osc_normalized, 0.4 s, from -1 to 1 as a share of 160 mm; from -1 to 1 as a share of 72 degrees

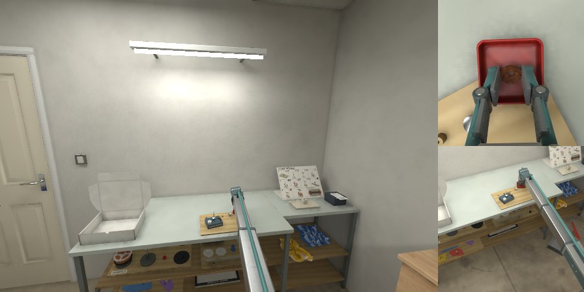R 1141 -349 33, 39 -26 -88, -56 -83 0, 27. Base. Camera 44 143 765, 94 -29 -18, -29 -96 0

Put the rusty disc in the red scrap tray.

[-0.001, 0.000, -0.003, 0.000, 0.000, 0.000, 0.12, 0.000, 0.000, 0.000]
